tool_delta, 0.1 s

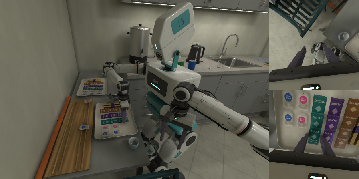R -51 628 724, 0 100 0, -23 0 97, 50. L 185 483 413, 0 100 0, -85 0 53, 70. Base. Camera 650, 2 48 88, 100 -5 0

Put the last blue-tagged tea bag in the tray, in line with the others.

R515497477500500500500 L500500500 B500500500
